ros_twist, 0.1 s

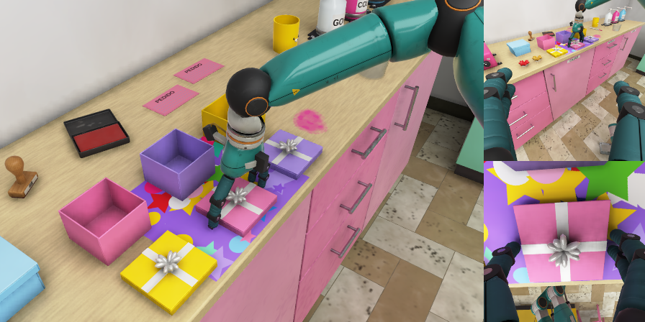R 403 -574 21, 8 -8 -99, -71 -70 0, 116, tips 0 -68 146, 12 66 147, -12 66 147. L 427 103 223, 9 -96 -26, -99 -7 -7, 126, tips 0 75 145, 12 -74 147, -12 -74 147. Camera 482 -20 584, -12 -75 -65, -99 16 0

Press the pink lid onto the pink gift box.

right_twist: {linear: {x: 0.003, y: -0.010, z: -0.004}, angular: {x: 0.00, y: 0.00, z: 0.00}}
right_gripper: {position: 0.090}
right_thumb: {thumb_x: 0.000, thumb_y: 0.000, thumb_z: 0.000}
right_index: {index_x: 0.000, index_y: 0.000, index_z: 0.000}
right_middle: {middle_x: 0.000, middle_y: 0.000, middle_z: 0.000}
left_twist: {linear: {x: 0.000, y: 0.000, z: 0.000}, angular: {x: 0.00, y: 0.00, z: 0.00}}
left_gripper: {position: 0.126}
left_thumb: {thumb_x: 0.000, thumb_y: 0.000, thumb_z: 0.000}
left_index: {index_x: 0.000, index_y: 0.000, index_z: 0.000}
left_middle: {middle_x: 0.000, middle_y: 0.000, middle_z: 0.000}
